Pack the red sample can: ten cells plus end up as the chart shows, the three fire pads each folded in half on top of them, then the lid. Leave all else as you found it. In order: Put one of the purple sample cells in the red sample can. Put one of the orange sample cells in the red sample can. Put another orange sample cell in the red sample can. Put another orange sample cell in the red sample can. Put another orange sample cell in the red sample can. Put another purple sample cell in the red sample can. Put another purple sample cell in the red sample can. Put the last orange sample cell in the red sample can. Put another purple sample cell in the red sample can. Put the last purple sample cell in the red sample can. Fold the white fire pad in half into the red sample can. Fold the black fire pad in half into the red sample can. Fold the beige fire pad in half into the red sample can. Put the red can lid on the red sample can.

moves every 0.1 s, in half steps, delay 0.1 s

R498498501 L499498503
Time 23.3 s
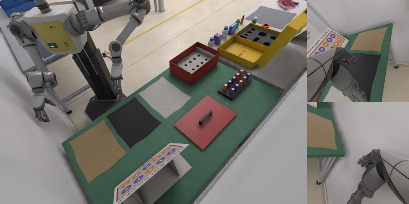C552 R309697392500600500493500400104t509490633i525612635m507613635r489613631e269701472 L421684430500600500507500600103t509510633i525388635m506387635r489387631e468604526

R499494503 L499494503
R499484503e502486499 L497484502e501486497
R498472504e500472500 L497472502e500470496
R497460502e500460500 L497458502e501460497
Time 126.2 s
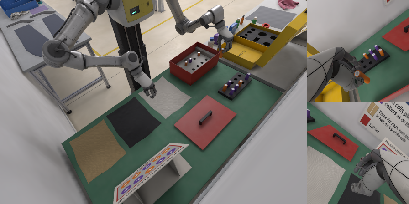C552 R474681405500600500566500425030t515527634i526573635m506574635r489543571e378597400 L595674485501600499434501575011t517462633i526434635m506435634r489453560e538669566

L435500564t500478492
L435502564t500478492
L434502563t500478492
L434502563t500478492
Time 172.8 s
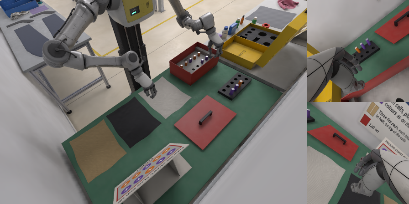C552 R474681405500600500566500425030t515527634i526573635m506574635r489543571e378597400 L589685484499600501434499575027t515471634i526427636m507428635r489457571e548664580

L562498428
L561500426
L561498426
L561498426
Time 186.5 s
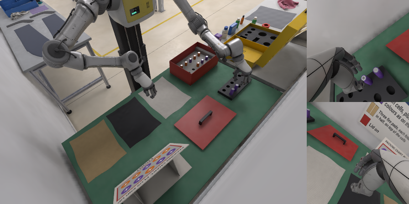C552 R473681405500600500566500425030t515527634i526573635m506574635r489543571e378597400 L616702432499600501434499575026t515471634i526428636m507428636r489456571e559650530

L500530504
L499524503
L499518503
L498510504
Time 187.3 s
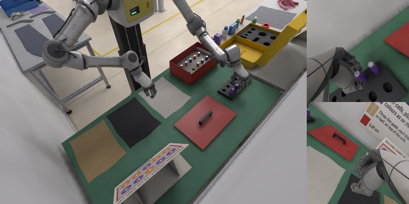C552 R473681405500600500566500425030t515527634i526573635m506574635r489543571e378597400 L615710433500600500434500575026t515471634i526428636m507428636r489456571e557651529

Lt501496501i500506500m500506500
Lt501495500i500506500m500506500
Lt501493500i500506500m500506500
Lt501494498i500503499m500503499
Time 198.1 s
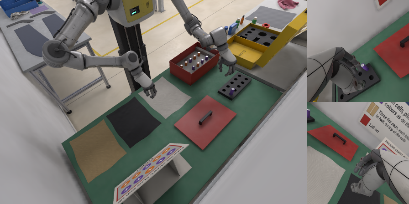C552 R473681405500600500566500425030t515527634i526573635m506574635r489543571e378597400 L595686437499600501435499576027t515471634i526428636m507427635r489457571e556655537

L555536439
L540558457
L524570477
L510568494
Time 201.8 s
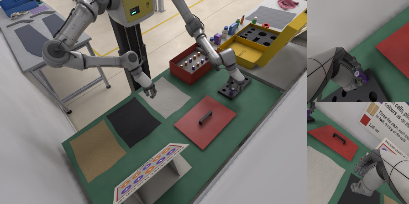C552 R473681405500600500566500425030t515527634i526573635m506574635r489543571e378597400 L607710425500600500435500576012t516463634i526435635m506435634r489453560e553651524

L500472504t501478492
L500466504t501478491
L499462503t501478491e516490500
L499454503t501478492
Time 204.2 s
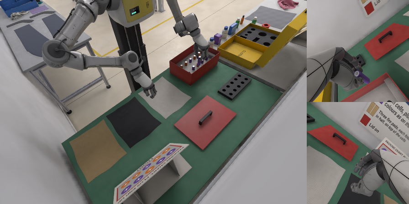C552 R473681405500600500566500425030t515527634i526573635m506574635r489543571e378597400 L555674469501600499434501576012t516463634i525434635m506435635r489453560e538669562

L443542549t499479492e456514557
L455562539t499479492e458508560
L474570524t499479492e469504550
L489568513501500502500t498479492e480502537
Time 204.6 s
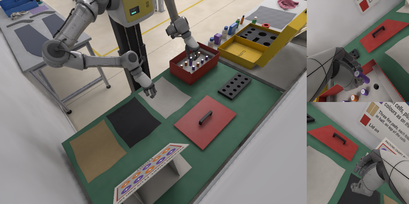C552 R473681405500600500566500425030t515527634i526573635m506574635r489543571e378597400 L543686478501600500434501575011t516463634i526434635m506435635r489453560e528672578

L498556505t498479492i497513495e489500525
L499540503t498480492
L499530503t498480492m500508496
L499520503t498479492
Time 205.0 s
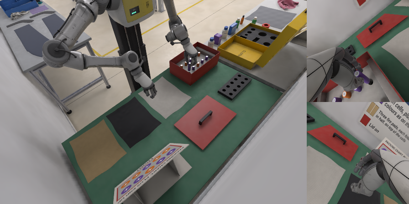C552 R474681405500600500566500425030t515527634i526573635m506574635r489543571e378597400 L543695479500600500434500576012t516463634i526434635m506435635r489453560e526672581

L500510504t498478492i498514495m500509496
Lt498477491
Lt498476491
Lt498477491
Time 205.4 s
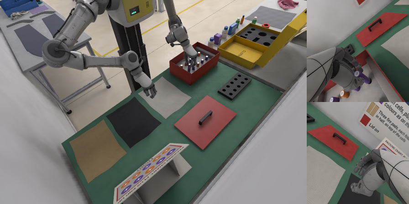C552 R473681405500600500566500425030t515527634i526573635m506574635r489543571e378597400 L543697479500600500434500576011t516463633i527435635m507435634r489453560e525672583

Lt498477491
L498502501497500499500t498477491
L497504502t498477491
L498506504497500499500t498478491
L499508503t498478491
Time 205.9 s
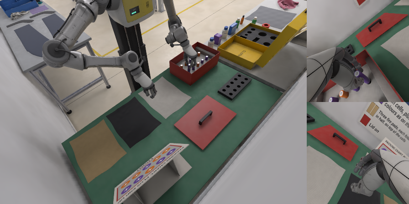C552 R473681405500600500566500425030t515527634i526573635m506574635r489543571e378597400 L543698479500600499434501576011t516463633i527435635m507435634r489453560e524672583

L501508502t498478492
L501508502t498477492
L501508502t498477491
L499508503t498477491
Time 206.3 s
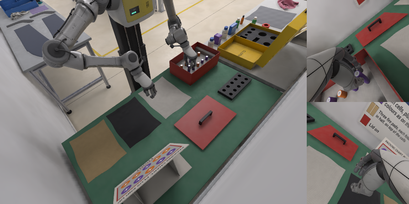C552 R473681405500600500566500425030t515527634i526573635m506574635r489543571e378597400 L543700479501600499434501576011t516463634i527435635m507435634r489453560e524672584

L499512503t498478492
L499516503t498478492
L499520503498500501500t498479492
L499522503t498479492m500508497
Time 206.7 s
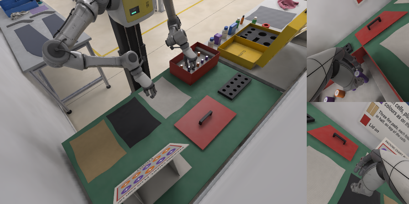C552 R473681405500600500566500425030t515527634i526573635m506574635r489543571e378597400 L543704479500600498434502575011t516463634i527435635m507435634r489453560e523673585

L500522504t497479492
L500520504t497479492
L499516503t497479492
L499510503t497479492
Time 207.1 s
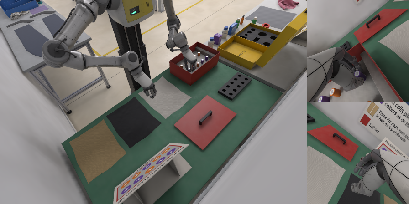C552 R473681405500600500566500425030t515527634i526573635m506574635r489543571e378597400 L543709479500600498434502575012t516463634i527435635m507435635r489453560e522673586

L499504503t497480492
Lt497480492
L499500503t497480492
Lt497479492
Lt498484494i497510496m500507497
Lt499495498i499504499m500502499
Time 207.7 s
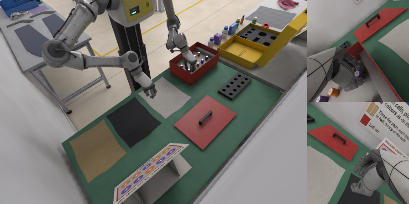C552 R473681405500600500566500425030t515527634i526573635m506574635r489543571e378597400 L543710479500600498434502575012t516463633i527435635m507435635r489453560e521673586

Lt500501500i500499500m500499500
hold
Li500499500m500499500
Lt500501500m500499500
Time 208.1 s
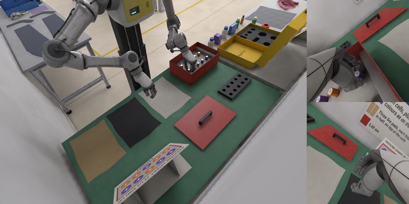C552 R473681405500600500566500425030t515527634i526573635m506574635r489543571e378597400 L543710479500600498434502575015t516465634i527433635m507433635r489453560e521673586

Lt500503500i500498500m500497500
Lt499505500i500495500m500495500r500501503
Li499495500r500501506
Li499497500r500501506
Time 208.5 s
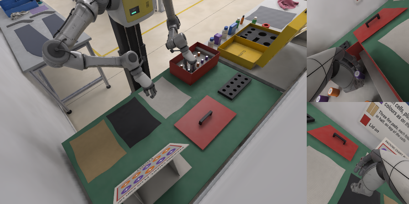C552 R473681405500600500566500425030t515527634i526573635m506574635r489543571e378597400 L543710479500600498434502575023t515468634i527429636m507429635r489454562e521673586

Lt500502500r500501506
Lr500502505
Lr500502504
Lt500500501
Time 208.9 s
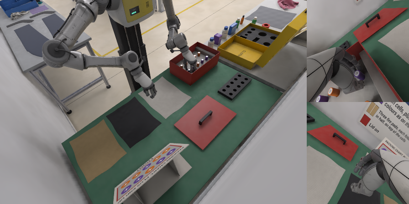C552 R473681405500600500566500425030t515527634i526573635m506574635r489543571e378597400 L543710479500600498434502575026t515471634i526427636m507427635r489455569e521673586

hold
hold
R506498503500498500500
R524496505496494498500e511516499
R548492507494490497500e521538500
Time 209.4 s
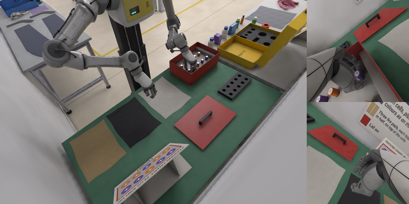C552 R475681405500600499567499425030t515527634i526573635m506574635r489543571e379598400 L542709479500600498434502575027t515471635i526427636m507427635r489457571e521673586

R569488509490486494500e531558503
R587482511488482491500e539574508
R598476511485482490500e547592517
R605468507485484490500e553606528
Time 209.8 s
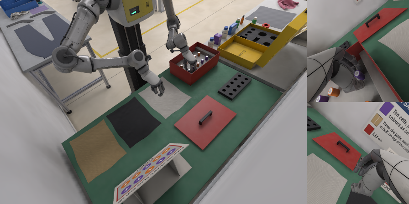C552 R488679406505600494573492432030t515527634i526573635m506574635r489543571e385608401 L543710479500600498434502575027t515471635i526427636m507427635r489457571e521673586

R601464500486488487500e554616543
R588464489487494489500e554624559
R568468478489502493500e554626575
R543478466493508495500e553624589
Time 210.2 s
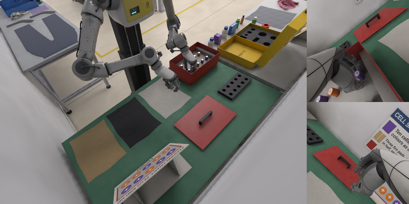C552 R509672405512598486578481440030t515527634i526573635m506574635r489543571e396631409 L543710479500600498434502575027t515471635i526427636m507427635r489457571e521673586

R516494459499512498500e548616601
R489514453504514502500e543604609
R467534454507516508500e540588611
R450552464510516510500e537572606
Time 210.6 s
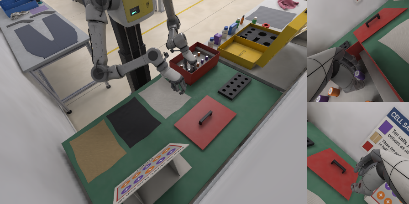C552 R514671396512598485574481435030t515527634i526573635m506574635r489543571e406655429 L543710479500600498434502575027t515471635i526427636m507427635r489457571e521673586

R442560475513514511500e532558597
R442560487515512510500e527544584
R449554495513510511500e522530568
R461540499509506508500e518518547
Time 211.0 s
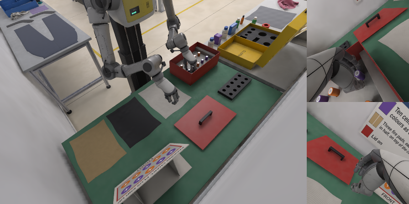C552 R503683390504600495568494427030t515527634i526573635m506574635r489543571e412668449 L543710479500600498434502575027t515471635i526427636m507427635r489457571e521673586

R478524501505504504500e510508526
hold
hold
hold
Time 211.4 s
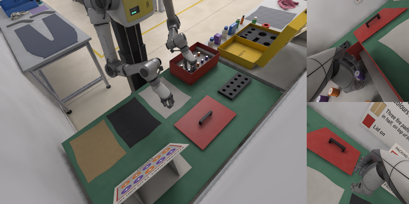C552 R498689390501600500566500425030t515527634i526573635m506574635r489543571e414670456 L543710479500600498434502575027t515471635i526427636m507427635r489457571e521672586

hold
Rt500498500i500503500m500503500 L499488503
Rt499494500i500506500m500506500 L499478503e511500496
Rt499491500i500509501m500509501 L500466500e514500492
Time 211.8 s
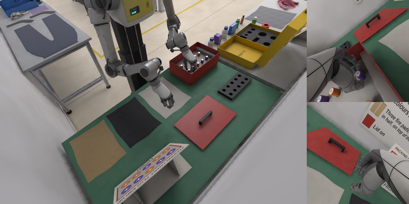C552 R498689390500600500566500425035t514525634i526576635m506576635r489543571e414670456 L543707479500600498434502575027t515471635i526427636m507427635r489457571e522672586

Ri500507500m500507500 L500456500e511500487
L498438501e512500481
Ri500502500 L497424499e515502471
L496418481e518504446
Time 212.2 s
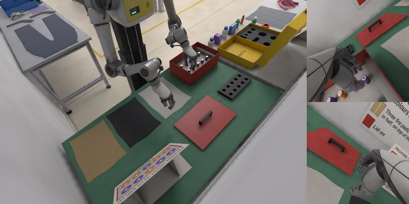C552 R498689390500600500566500425048t513519634i526583635m506583635r489543571e414670456 L543697479500600498434502575026t515471635i526427636m507427635r489457571e524672584

L494422462e517504421
L490444434e515502402
L487472413502500499500e509498394
L485488405e524488397
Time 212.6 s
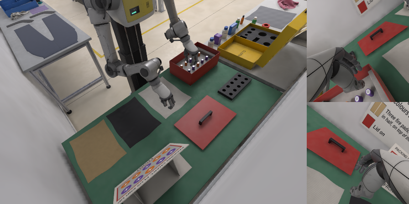C552 R498689390500600500566500425049t513518634i526584636m506583635r489543571e414670456 L541684468500600498434502575026t515471635i526427636m507427635r489457571e527673570

L484492403e544478404
R498498504 L487498404500500500500e556468408
L488502406e555462411
L489510407e548460415
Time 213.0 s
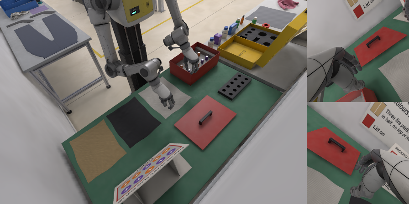C552 R497689390500600500566500425049t513518634i526584636m506583635r489543571e414670456 L539683447501600499434501575026t515471635i526427636m507427635r489457571e535669549

L491516411501500502500e547456420
L492518424e548452431
L496516440e532460447
L498514460e509480467
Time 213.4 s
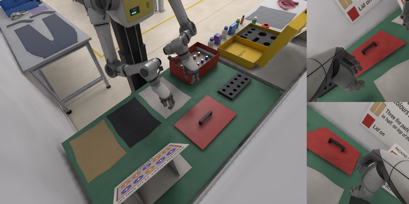C552 R497689390500600500566500425049t513518634i526584636m506583635r489543571e414670456 L537687428500600501434499575026t515471635i526427636m507427635r489457571e546658529

L498508476e498492480
L498504492
hold
L499500503
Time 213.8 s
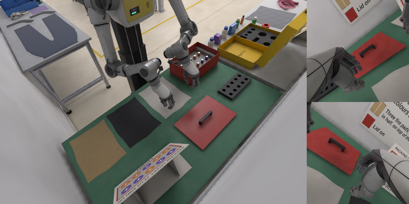C552 R497689390501600500566500425049t513518634i526584636m506583635r489543571e414671456 L536689424500600501434500575027t515471635i526427636m507427635r489457571e545657526

hold
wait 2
B496500500
B485500501
B469500501
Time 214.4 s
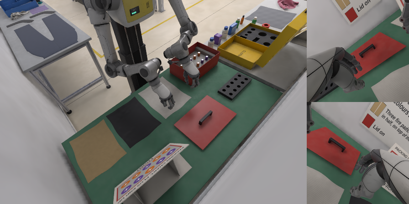C552 R497689390500600500566500425049t513518634i526584636m506583635r489543571e414671457 L536689424500600500434500575027t515471635i526427636m507427635r489457571e545657527

B456499501
B447499502
B444499502
B448500502
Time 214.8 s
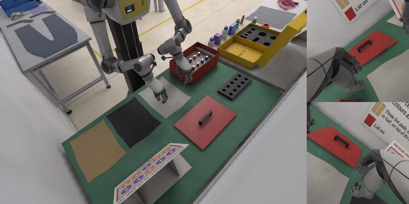C552 R486689404501600500566500425049t513518634i526584636m506583635r489543571e402671470 L525689438500600500434500575027t515471635i526427636m507427635r489457571e533657541

R506504494501500502500 B457500502
B470499501
R507502496 B486499500
hold
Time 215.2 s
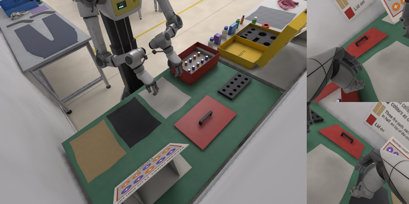C552 R474689418500600500566500425049t513518634i526584636m506583635r489543571e391670482 L513689452500600500434500575027t515471635i526427636m507427635r489457571e521657554

hold
hold
hold
hold
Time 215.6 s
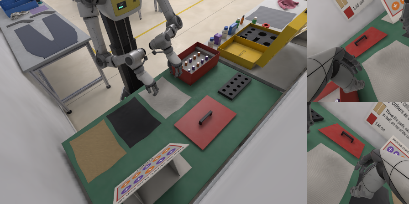C552 R475690417500600501566501425049t513518634i526584636m506583635r489543571e391670483 L513689452500600500434499575027t515471635i526427636m507427635r489457571e521657555

hold
hold
hold
hold
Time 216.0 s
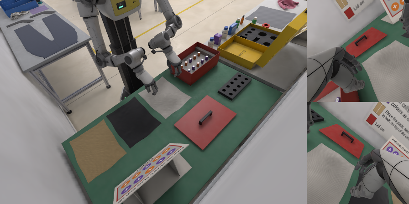C552 R474689418500600500566500425049t513518634i526584636m506583635r489543571e390670483 L512689453500600500434500575027t515471635i526427636m507427635r489457571e521657555

R499506503 L499506503t500501500
R498518504 L498518504t499505500i500496500m500496500
R496534505 L497536502t499508499i500493500m500492500
R495550503 L498548501t498510499i500490500m500490500
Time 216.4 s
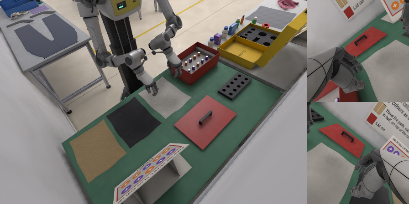C552 R474691418500600500566500425049t513518634i526584636m506583635r489543571e390671484 L513691452500600500434500575029t515472635i526427636m507427635r489457571e520657555

R497558502 L500558500
R497560502 L500562500m500496500
R497562502 L498562501e491506505
R498562504 L499560503
